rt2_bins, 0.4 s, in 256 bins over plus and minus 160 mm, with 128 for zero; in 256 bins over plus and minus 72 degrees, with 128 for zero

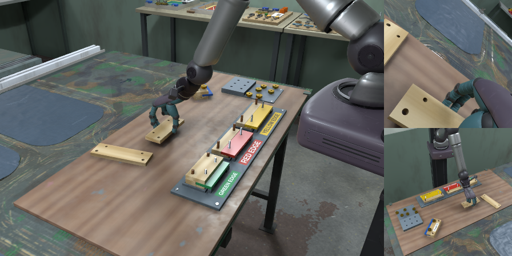R 601 93 35, 0 0 -100, 98 19 0, 51, tips 15 13 125, 24 79 126, 6 79 125, -9 40 61, -21 40 55. Base. Camera -96 808 602, 55 -67 -50, -77 -64 1

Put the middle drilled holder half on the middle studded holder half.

0 104 119 158 128 128 91 160 128 128 128 128 128 128 128 128 128 128 128 126 128 128 127 128 128 128
